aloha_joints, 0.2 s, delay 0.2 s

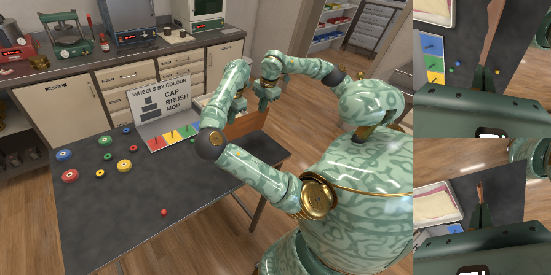R joints 137 2 -88 71 -110 127 -62, 528 35 166, 0 -1 -100, -100 1 0, 2. L joints 141 40 -93 94 164 -132 15, 535 203 167, -1 0 -100, -100 1 1, 2. Torso joints 136. Base. Camera 41 654 691, 60 -41 -68, -55 -84 2
[2.454, 0.694, -1.627, 1.643, 2.862, -2.310, 0.262, 0.02, 2.395, 0.036, -1.533, 1.247, -1.914, 2.212, -1.085, 0.02, 0.136, 0.000, 0.000, 0.000]

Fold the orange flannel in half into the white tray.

[2.454, 0.693, -1.627, 1.642, 2.862, -2.310, 0.263, 0.00, 2.395, 0.038, -1.534, 1.249, -1.914, 2.213, -1.085, 0.00, 0.136, 0.005, -0.034, 0.060]
